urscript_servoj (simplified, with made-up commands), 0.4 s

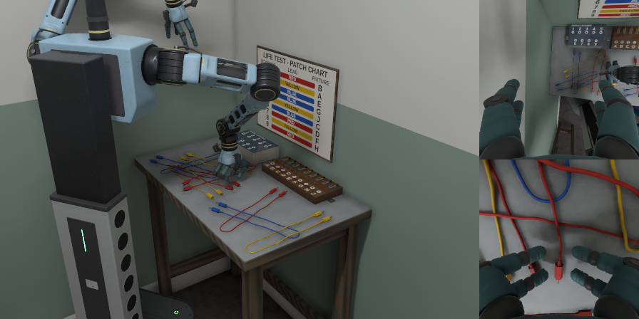R joints 72 64 -123 110 -122 51 -93, 326 -299 8, -1 -3 -100, 90 -43 0, 30, tips 19 -23 109, 19 23 109, -19 23 109, -19 -23 109. L joints 155 -6 -126 80 -32 72 -64, 446 -62 500, 29 2 -96, -51 -84 -17, 112, tips 19 66 131, 19 -66 131, -19 -66 131, -19 66 131. Torso joints 792. Base. Camera -1132 -926 853, 84 34 -43, 37 -93 -2
right: servoj([1.2501, 1.1092, -2.1491, 1.9266, -2.1320, 0.8885, -1.6212])
right: rq_move(187)
right: set_thumb([0.019, -0.023, 0.109])
right: set_index([0.019, 0.023, 0.109])
right: set_middle([-0.019, 0.023, 0.109])
right: set_ring([-0.019, -0.023, 0.109])
left: servoj([2.7039, -0.1133, -2.2013, 1.3965, -0.5519, 1.2512, -1.1111])
left: rq_move(0)
left: set_thumb([0.019, 0.066, 0.131])
left: set_index([0.019, -0.066, 0.131])
left: set_middle([-0.019, -0.066, 0.131])
left: set_ring([-0.019, 0.066, 0.131])
set_torso([0.792])
set_base([0.000, 0.000, 0.0000])

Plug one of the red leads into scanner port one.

right: servoj([1.3117, 1.1827, -2.1292, 2.0228, -2.1009, 0.9652, -1.6506])
right: rq_move(188)
